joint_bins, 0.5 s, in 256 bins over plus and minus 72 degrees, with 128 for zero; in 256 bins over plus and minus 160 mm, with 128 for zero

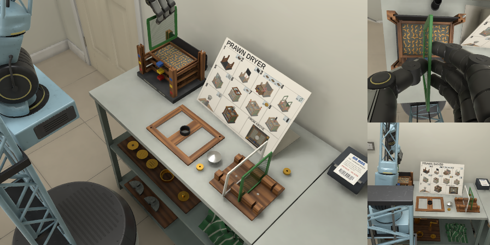R joints 18 16 27 117 -26 37 120, 672 16 345, 26 -11 -96, -8 -99 9, 0, tips 0 -12 175, 30 10 178, 0 10 177, -30 9 178. Torso joints 589. Camera -138 -921 1066, 47 48 -74, 71 -71 0

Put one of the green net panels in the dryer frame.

111 136 127 118 119 135 148 1 128 128 128 128 127 128 128 128 128 128 128 128 129
